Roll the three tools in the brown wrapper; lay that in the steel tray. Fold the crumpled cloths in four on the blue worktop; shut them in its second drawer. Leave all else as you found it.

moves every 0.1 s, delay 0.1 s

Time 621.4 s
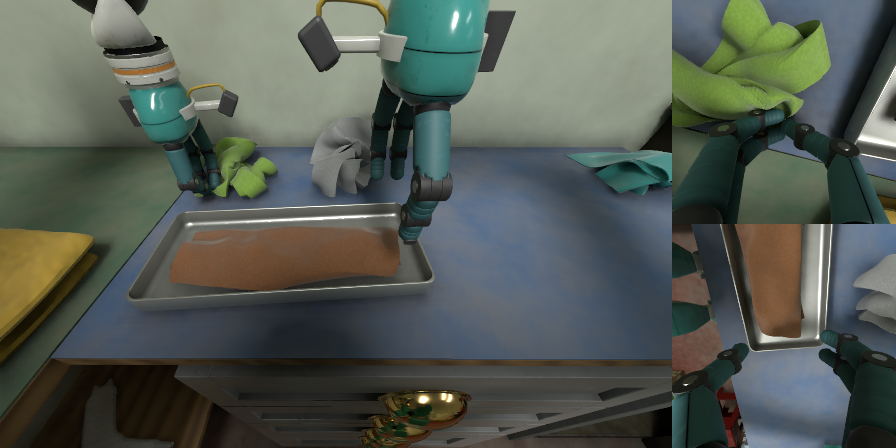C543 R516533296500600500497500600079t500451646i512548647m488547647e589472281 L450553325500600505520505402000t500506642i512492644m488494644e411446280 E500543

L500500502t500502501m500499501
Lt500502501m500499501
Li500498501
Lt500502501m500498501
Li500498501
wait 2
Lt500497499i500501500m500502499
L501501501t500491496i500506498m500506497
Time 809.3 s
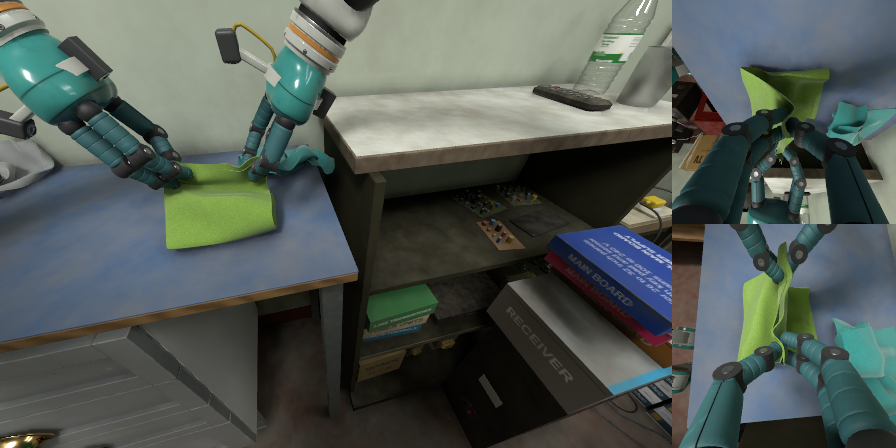C540 R472538327447585496476490597000t500492645i512504647m488503647e554449288 L448538320546588508477503597000t500509646i512497647m488497647e375481254 E500540

R494516520496501493500e474537498 L493518520489500502500
R496516513497500497500e482533497 L495517513493499501500
R497515510498500499500e485530496 L495516510495499500500
R497516508e484530494 L495517508496500500500
R498510507500500500500e489519495 L496511506498500500500
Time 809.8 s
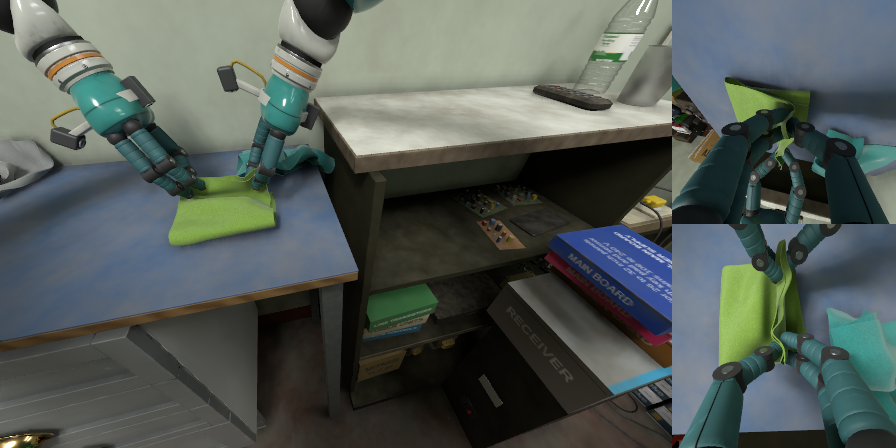C540 R469547335454588489477500597000t500492645i512504647m488503647e541468287 L446547328546589492478520595000t500509646i512497647m488497647e386487265 E500540

R500504503500500500500
hold
hold
hold
hold
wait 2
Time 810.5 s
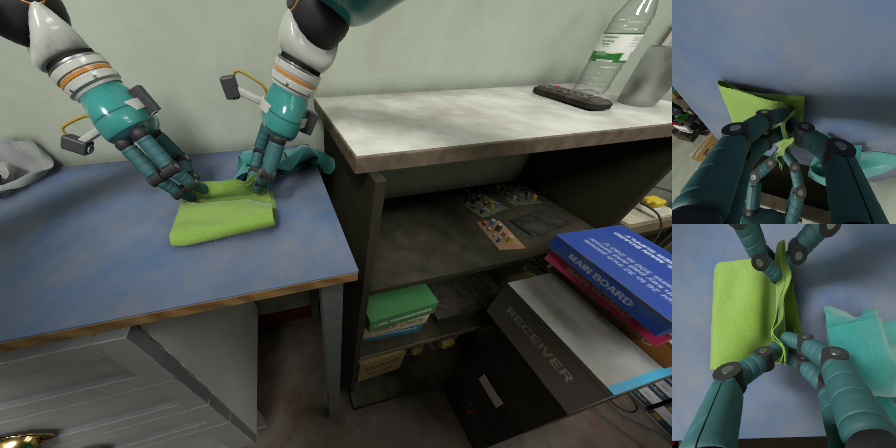C540 R469548336454588489477500597000t500492645i512504647m488503647e538473286 L445549329546588491478521595000t500509646i512497647m488498647e388488266 E500540

hold
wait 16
R501502499 L498503499
R501505498 L499505498
R501505499 L499506498
R501504499e503505500 L499506498
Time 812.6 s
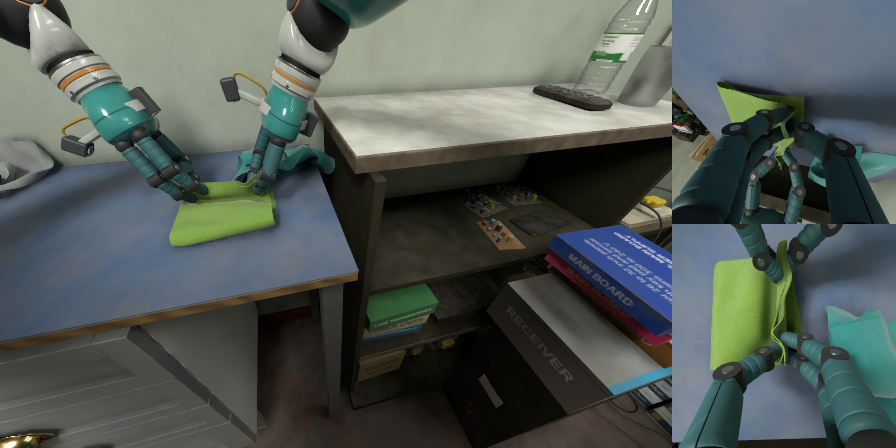C540 R469549336454588489477500597000t500492645i512504647m488503647e538473286 L445549329546588492478521595000t500509646i512497647m488498647e388488266 E500540

hold
hold
hold
hold
hold
